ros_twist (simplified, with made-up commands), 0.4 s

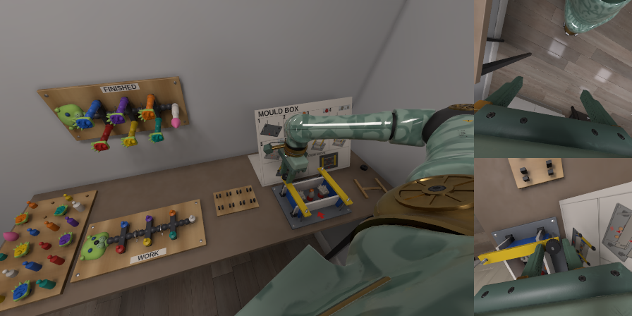R 361 -437 89, 0 0 -100, 93 -36 0, 36. L 252 436 130, 1 -2 -100, -99 13 -2, 110. Base. Head -36 44. Camera 131 -48 582, 58 -42 -70, -59 -81 0

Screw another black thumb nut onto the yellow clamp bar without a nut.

right_twist: {linear: {x: -0.005, y: -0.051, z: 0.062}, angular: {x: -0.06, y: -0.04, z: 0.09}}
right_gripper: {position: 0.036}
left_twist: {linear: {x: 0.000, y: 0.000, z: 0.000}, angular: {x: 0.00, y: 0.00, z: 0.00}}
left_gripper: {position: 0.110}
cmd_vel: {linear: {x: 0.000, y: 0.000}, angular: {z: 0.000}}
head: {pan: 0.00, tilt: 0.00}
